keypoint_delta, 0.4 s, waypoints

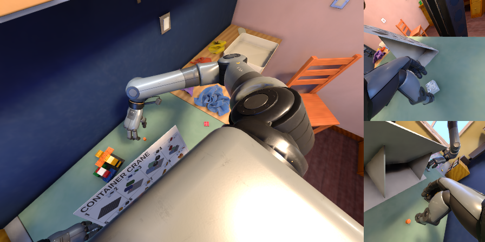R -202 575 280, -1 100 -1, -40 -1 -92, 50, tips 16 13 124, 27 79 124, 6 80 125, -13 40 67. L -371 684 -126, -1 100 0, -86 0 -52, 55, tips 17 -11 124, 27 -82 125, 6 -83 125, -13 -40 66. Base. Camera 737, 0 86 51, 100 0 0

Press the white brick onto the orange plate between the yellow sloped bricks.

R500500500501500504498500496t500499500i500500500m500500500r500501499 L500527499512500508487500492t500493500i500509500m500509500r500500500 B500500500
